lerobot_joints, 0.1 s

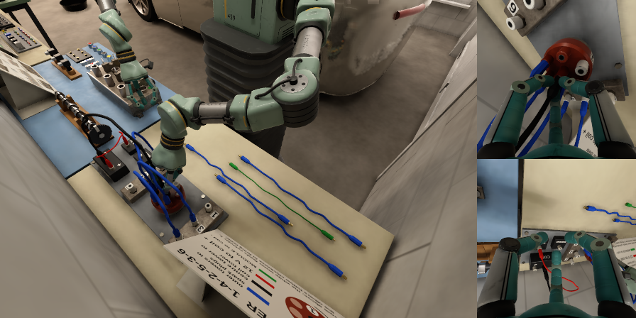R joints 92 52 -113 117 98 -55 3, 450 -173 976, 12 37 -92, 20 90 39, 32, tips 0 -24 146, 21 12 146, -21 12 147. L joints 81 31 -100 91 78 -76 93, 621 155 949, 44 0 -90, -90 -1 -43, 11, tips 0 13 145, 12 -6 146, -11 -9 147. Torso joints 472. Base. Camera 733 536 1535, -46 -39 -80, -66 75 2
{"right_j1.pos": 91.7, "right_j2.pos": 51.8, "right_j3.pos": -113.0, "right_j4.pos": 117.1, "right_j5.pos": 98.3, "right_j6.pos": -55.3, "right_j7.pos": 2.8, "right_grip.pos": 23, "right_thumb_x.pos": 0.0, "right_thumb_y.pos": -24.4, "right_thumb_z.pos": 146.4, "right_index_x.pos": 20.6, "right_index_y.pos": 11.9, "right_index_z.pos": 146.4, "right_middle_x.pos": -20.7, "right_middle_y.pos": 11.9, "right_middle_z.pos": 146.6, "left_j1.pos": 80.7, "left_j2.pos": 30.9, "left_j3.pos": -100.4, "left_j4.pos": 91.3, "left_j5.pos": 77.5, "left_j6.pos": -76.3, "left_j7.pos": 93.2, "left_grip.pos": 8, "left_thumb_x.pos": 0.0, "left_thumb_y.pos": 12.8, "left_thumb_z.pos": 145.2, "left_index_x.pos": 11.7, "left_index_y.pos": -5.9, "left_index_z.pos": 145.5, "left_middle_x.pos": -11.3, "left_middle_y.pos": -9.5, "left_middle_z.pos": 146.7, "t1.pos": 471.9, "forward.pos": 0.0, "left.pos": 0.0, "turn_left.pos": 0.0}

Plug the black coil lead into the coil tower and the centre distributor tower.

{"right_j1.pos": 91.7, "right_j2.pos": 47.9, "right_j3.pos": -113.5, "right_j4.pos": 116.4, "right_j5.pos": 98.1, "right_j6.pos": -57.4, "right_j7.pos": 2.6, "right_grip.pos": 23, "right_thumb_x.pos": 0.0, "right_thumb_y.pos": -24.5, "right_thumb_z.pos": 146.4, "right_index_x.pos": 20.6, "right_index_y.pos": 12.1, "right_index_z.pos": 146.3, "right_middle_x.pos": -20.7, "right_middle_y.pos": 12.0, "right_middle_z.pos": 146.6, "left_j1.pos": 82.2, "left_j2.pos": 31.8, "left_j3.pos": -100.4, "left_j4.pos": 94.1, "left_j5.pos": 79.1, "left_j6.pos": -78.2, "left_j7.pos": 94.9, "left_grip.pos": 14, "left_thumb_x.pos": 0.0, "left_thumb_y.pos": 18.8, "left_thumb_z.pos": 146.2, "left_index_x.pos": 16.7, "left_index_y.pos": -9.9, "left_index_z.pos": 146.5, "left_middle_x.pos": -16.3, "left_middle_y.pos": -9.5, "left_middle_z.pos": 146.7, "t1.pos": 471.8, "forward.pos": -0.1, "left.pos": 0.1, "turn_left.pos": 0.0}
